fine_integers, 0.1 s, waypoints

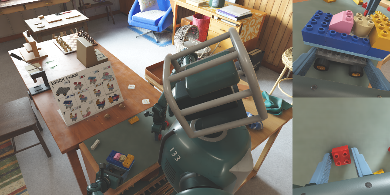R 172 -435 33, 1 0 -100, -30 -95 0, 42. L 369 -193 39, -31 -84 -44, -94 34 1, 95. Base. Camera 169 450 1055, 6 -77 -64, -100 -7 -1
17194,-43509,3254,-31023,4833,-110,4219,36859,-19287,3901,12154,-17230,7515,9478,0,0,0

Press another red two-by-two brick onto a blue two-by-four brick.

17162,-43552,3209,-31040,4853,-74,2165,36848,-19191,3525,12219,-17355,7540,8300,5,6,2
